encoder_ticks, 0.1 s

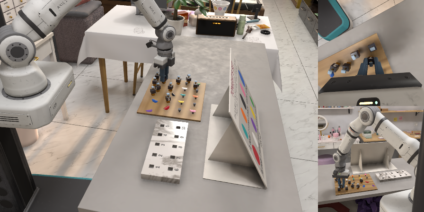R joints -35 51 94 0 36 62, 535 332 36, 0 0 -100, 46 89 0, 18. Torso joints 543. Base. Camera 606 -848 699, -6 82 -57, 100 9 1
1651,2623,3115,2052,2454,2750,18,543,0,0,2048

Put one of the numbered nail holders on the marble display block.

1651,2619,3116,2052,2456,2750,13,543,0,0,2048
